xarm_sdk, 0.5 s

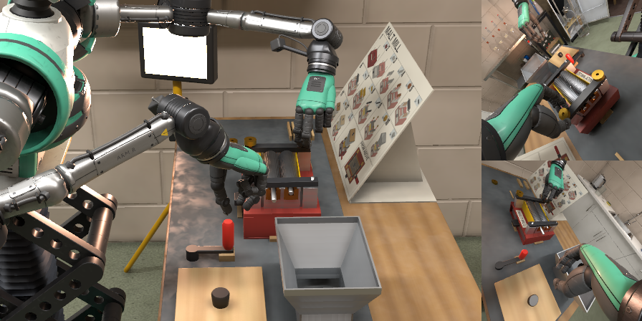R 415 -270 203, 0 0 -100, 82 57 0, 18, tips 15 31 124, 23 63 125, 6 64 125, -10 40 66, -21 39 60. L 572 69 145, 0 -2 -100, 31 95 -2, 17, tips 17 -30 124, 25 -61 126, 6 -62 125, -10 -42 56, -22 -41 51. Base. Camera 386 -1298 858, 3 87 -49, 100 -4 0
right.set_servo_cartesian([414.9, -269.5, 202.7, -179.8, -0.1, 124.5])
right.set_gripper_position(157)
right.move_thumb(15.2, 30.8, 124.3)
right.move_index(23.4, 63.4, 125.0)
right.move_middle(5.7, 63.7, 125.0)
right.move_ring(-10.1, 40.2, 65.9)
right.move_little(-21.1, 38.8, 59.5)
left.set_servo_cartesian([572.0, 68.5, 144.9, -178.9, 0.1, 162.1])
left.set_gripper_position(149)
left.move_thumb(16.6, -29.5, 124.0)
left.move_index(24.5, -61.3, 125.9)
left.move_middle(6.3, -61.5, 125.0)
left.move_ring(-10.0, -42.4, 56.0)
left.move_little(-21.8, -41.2, 50.8)
base.move(0.0, 0.0, 0.0)

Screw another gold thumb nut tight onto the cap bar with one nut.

right.set_servo_cartesian([414.6, -269.6, 202.9, -179.9, -0.1, 124.5])
right.set_gripper_position(162)
right.move_thumb(15.2, 31.3, 124.3)
right.move_ring(-10.2, 40.2, 66.0)
right.move_little(-21.6, 38.7, 59.9)
left.set_servo_cartesian([571.3, 68.3, 146.4, -179.2, 0.4, 134.9])
left.set_gripper_position(194)
left.move_thumb(16.1, -27.8, 124.1)
left.move_index(24.8, -63.5, 125.8)
left.move_middle(6.3, -64.9, 125.1)
left.move_ring(-10.1, -42.5, 55.8)
left.move_little(-21.2, -40.8, 51.1)
